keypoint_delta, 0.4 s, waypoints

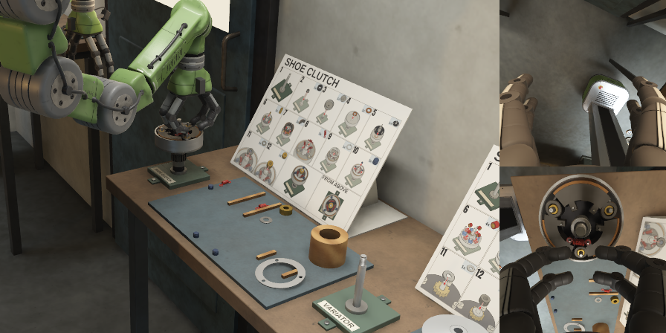R -104 627 1491, 0 100 -1, 82 1 57, 27, tips 19 -20 131, 18 22 131, -18 21 130, -18 -21 131. L -403 594 1815, 0 100 0, 82 0 -58, 126, tips 18 74 147, 18 -74 147, -18 -74 147, -18 74 147. Base. Camera 762, 2 43 90, 100 -5 0

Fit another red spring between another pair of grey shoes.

R546505499524500490477500509t500502500i500495500m500496500r500504500 L500500500 B500500500
